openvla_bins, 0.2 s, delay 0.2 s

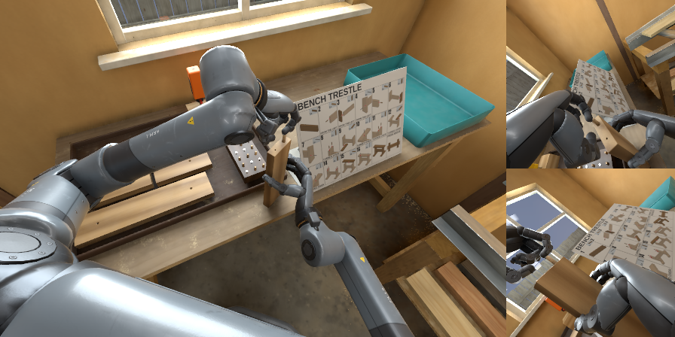R 63 1 615, -78 -51 36, 63 -63 46, 63, tips 17 7 124, 27 87 125, 6 87 124, -16 88 121. L 55 -75 535, 4 56 83, -73 58 -36, 8, tips 17 -29 107, 26 -63 107, 6 -44 74, -13 -40 66. Base. Camera 1499, 0 -60 -80

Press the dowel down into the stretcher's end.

128 128 128 128 128 128 129 128 128 128 128 128 128 128 128 128 128 128 128 128 132 134 128 128 128 23 128 128 128 128 128 128 128 128 128 128 128 128 128 128 128
